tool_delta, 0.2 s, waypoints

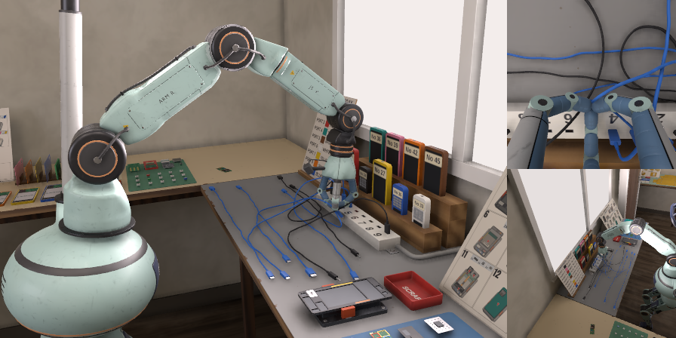R 200 468 1162, -10 99 -4, 23 6 97, 1, tips 0 -9 133, 6 6 134, -7 4 130. Base. Camera 515, -1 29 96, 100 4 0

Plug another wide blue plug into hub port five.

R486509492482471500499t500504498i496495496m500501500 B501500500
